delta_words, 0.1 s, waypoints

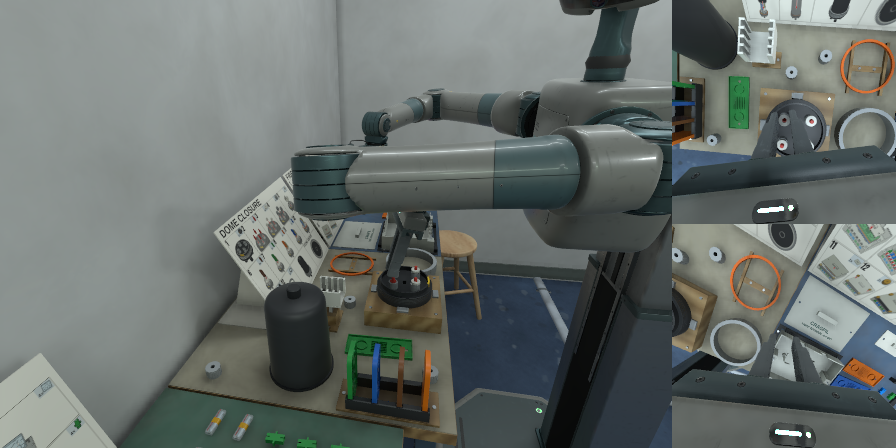R 112 433 1091, 0 100 0, -12 0 99, 30. L 119 470 754, -24 97 0, -1 0 100, 21. Base. Camera 601, -2 41 91, 100 4 0

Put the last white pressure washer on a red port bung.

R right 0 tipaway 0 L down 4 tipaway 0 close 11 B500500500
